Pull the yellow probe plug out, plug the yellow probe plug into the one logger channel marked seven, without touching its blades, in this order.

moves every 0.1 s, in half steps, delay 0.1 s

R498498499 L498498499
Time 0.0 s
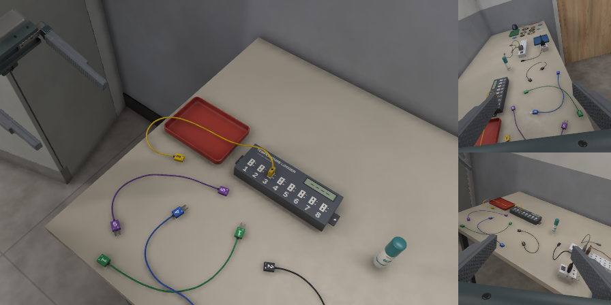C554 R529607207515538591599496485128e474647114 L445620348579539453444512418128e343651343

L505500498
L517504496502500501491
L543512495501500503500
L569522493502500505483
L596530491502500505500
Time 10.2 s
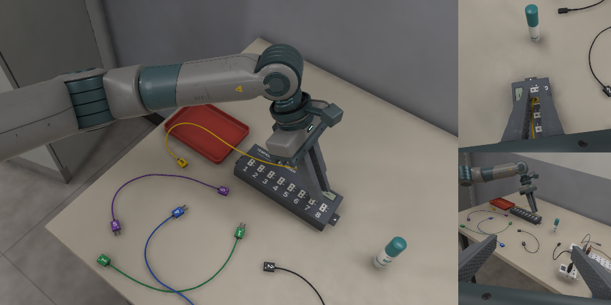C554 R529607207515538591599496485128e474647114 L553663343542586471441501419015e442629365

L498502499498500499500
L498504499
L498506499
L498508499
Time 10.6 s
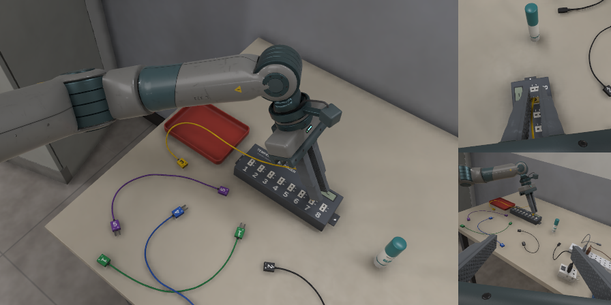C554 R529607207515538591599496485128e474647114 L552664343542586470441500419015e442629365

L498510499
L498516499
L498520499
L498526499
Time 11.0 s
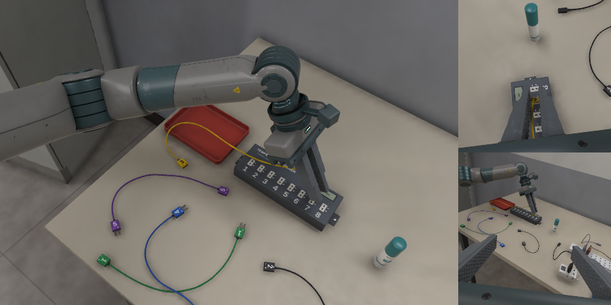C554 R528607207515538591599496485128e474647114 L552664343543585470441501419015e442630365

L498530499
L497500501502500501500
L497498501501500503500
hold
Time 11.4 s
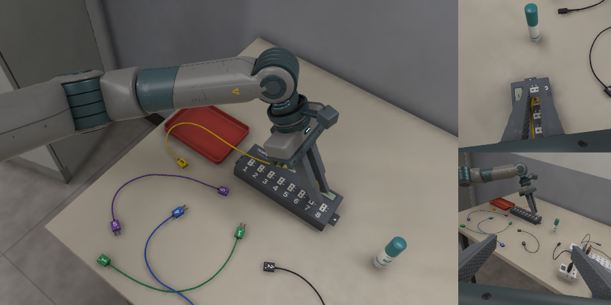C554 R529608207515538591599496485128e474647114 L553665343543585470441501419015e441630365

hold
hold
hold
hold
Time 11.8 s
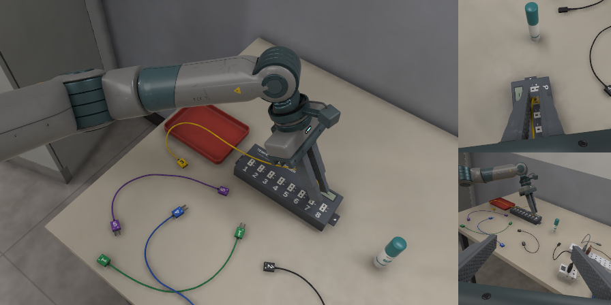C554 R529607207515538591599496485128e474647114 L553665343542585470441500419015e442630366

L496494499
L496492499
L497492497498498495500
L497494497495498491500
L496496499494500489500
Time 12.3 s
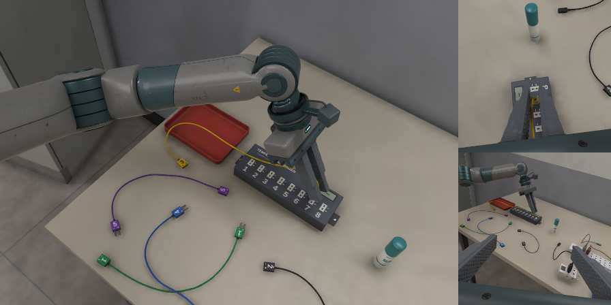C554 R529607207515538591599496485128e474647114 L552664343543585470442501419015e441629366

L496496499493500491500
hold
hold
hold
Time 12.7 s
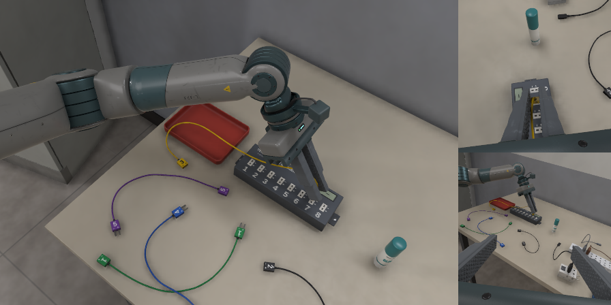C554 R529607207515538591599496485128e474647114 L552664343548581467442501419015e438631367

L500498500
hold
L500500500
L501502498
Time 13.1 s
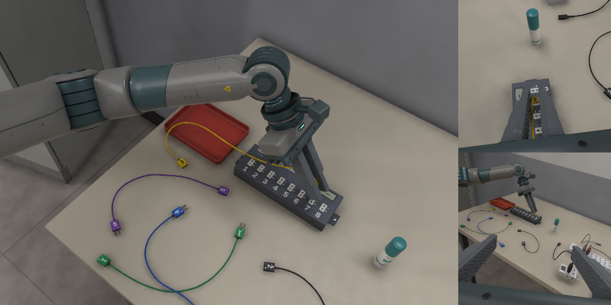C554 R529607207515538591599496485128e474647114 L552664343548581466442500419015e438631367

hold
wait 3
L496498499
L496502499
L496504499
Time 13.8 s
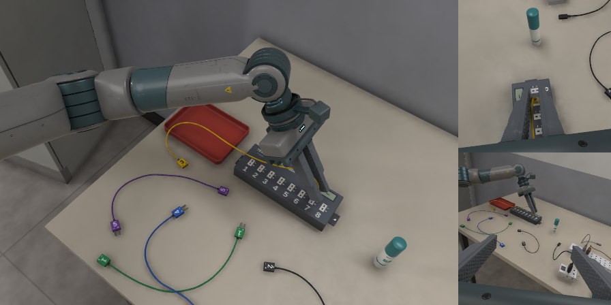C554 R529607207515538591599496485128e474647114 L553664343548581466442500419015e438631367

L498508499
L498510499
L498514499
L498516499
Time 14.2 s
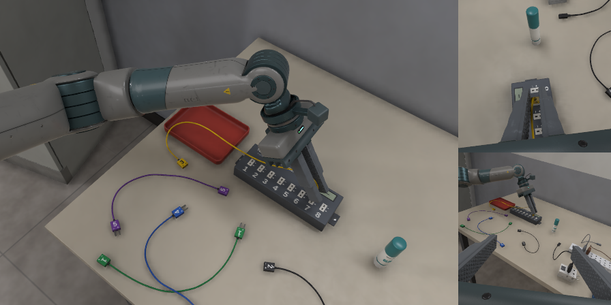C554 R529607207515538591599496485128e474647114 L553665343548581466442501419015e437632366

L498516499
L496518499
L496522499
L498524499
